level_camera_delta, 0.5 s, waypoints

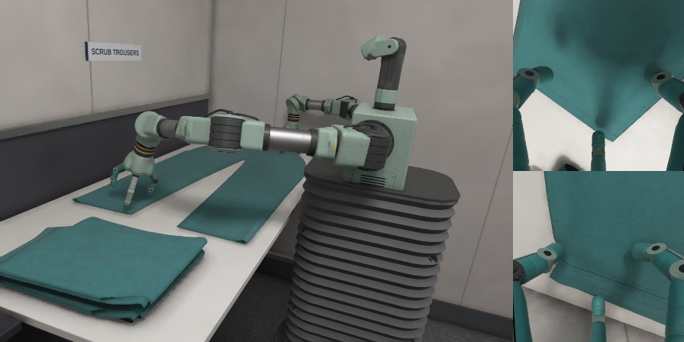R 210 470 1864, -1 100 0, -94 0 34, 83, tips 0 -50 147, 43 25 147, -43 25 147. L -362 459 1101, -32 94 11, 74 17 65, 109, tips 0 63 147, 54 -31 147, -54 -31 147. Base. Camera 1299, 3 31 95, 100 -8 0

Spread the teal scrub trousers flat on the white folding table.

R500513500499499500501t500500500i500500500m500500500 L500513499500500500501t500500500i500500500m500500500 B500500500
